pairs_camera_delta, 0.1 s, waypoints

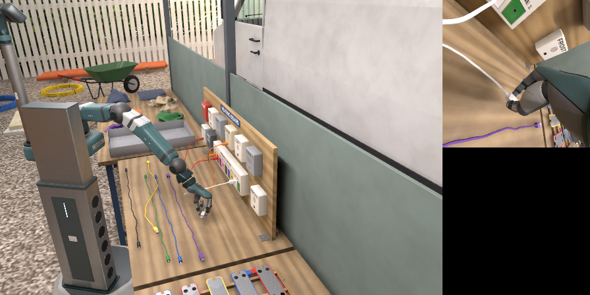R -79 288 1595, -2 98 18, 97 5 -22, 4, tips 15 33 124, 16 59 125, 6 44 64. Base. Camera 964, -4 -91 -40

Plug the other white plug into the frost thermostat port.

position x=-19 y=-23 z=+10 rotation rx=+5.9 ry=+5.8 rz=+2.4 grip=-4 thumb thumb_x=+0 thumb_y=+7 thumb_z=-2 index index_x=+1 index_y=-8 index_z=-2 middle middle_x=+0 middle_y=+0 middle_z=-1 | base forward=+0 left=+0 turn_left=+0.0
